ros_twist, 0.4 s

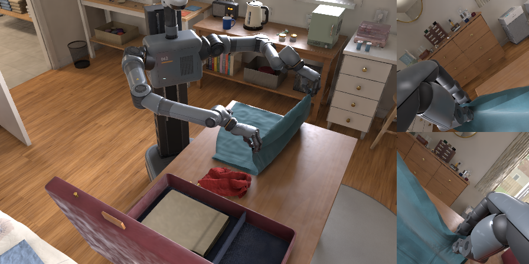R 695 173 113, 33 31 -89, 65 61 45, 2, tips 16 34 124, 24 51 125, 6 54 127, -13 48 121. L 525 552 201, 18 15 -97, -76 -61 -24, 0, tips 17 -34 124, 24 -51 125, 6 -50 126, -13 -48 121. Base. Camera 1639 -415 1054, -74 26 -62, 34 94 -2

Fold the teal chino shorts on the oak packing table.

right_twist: {linear: {x: 0.052, y: -0.058, z: -0.001}, angular: {x: 0.00, y: 0.01, z: -0.08}}
right_gripper: {position: 0.000}
right_thumb: {thumb_x: 0.000, thumb_y: 0.000, thumb_z: 0.000}
right_index: {index_x: 0.000, index_y: 0.000, index_z: 0.000}
right_middle: {middle_x: 0.000, middle_y: 0.000, middle_z: 0.000}
right_ring: {ring_x: 0.000, ring_y: 0.000, ring_z: 0.000}
left_twist: {linear: {x: 0.085, y: -0.047, z: -0.001}, angular: {x: 0.00, y: 0.00, z: -0.08}}
left_gripper: {position: 0.000}
left_thumb: {thumb_x: 0.000, thumb_y: 0.000, thumb_z: 0.000}
left_index: {index_x: 0.000, index_y: 0.000, index_z: 0.000}
left_middle: {middle_x: 0.000, middle_y: 0.000, middle_z: 0.000}
left_ring: {ring_x: 0.000, ring_y: 0.000, ring_z: 0.000}
cmd_vel: {linear: {x: -0.042, y: -0.001}, angular: {z: 0.071}}
